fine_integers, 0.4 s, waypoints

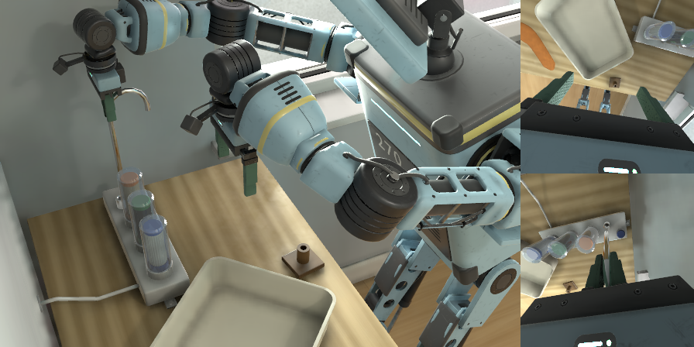R 599 -426 321, 0 1 -100, 2 -100 -1, 12. L 468 -1 426, 0 0 -100, 0 -100 0, 110. Base. Camera 817 894 1201, -31 -71 -63, -91 41 -1
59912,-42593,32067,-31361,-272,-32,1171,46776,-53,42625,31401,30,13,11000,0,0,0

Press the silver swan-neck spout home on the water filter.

60074,-42613,31395,-31357,-66,-24,45,46773,-38,42615,31398,30,9,11000,-2,13,-1
